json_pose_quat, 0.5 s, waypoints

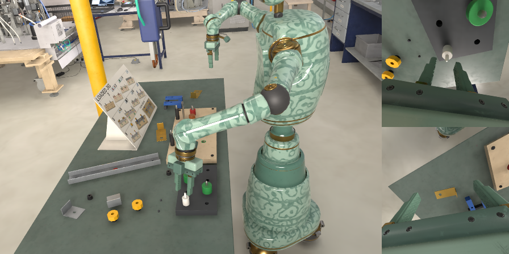R 336 -281 1078, 1 0 -100, 26 97 0, 110. L 442 612 951, 11 18 -98, -86 50 -1, 37. Base. Camera 306 1462 1693, 9 -86 -50, -99 -6 -8
{"right": {"position": [0.336, -0.281, 1.078], "rotation": [0.003, 0.130, 0.992, 0.000], "gripper": 0.110}, "left": {"position": [0.442, 0.612, 0.951], "rotation": [0.092, -0.496, 0.862, 0.049], "gripper": 0.037}, "base": [0.000, 0.000, 0.000]}

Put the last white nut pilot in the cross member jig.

{"left": {"position": [0.439, 0.612, 0.910], "rotation": [0.092, -0.496, 0.862, 0.050]}}
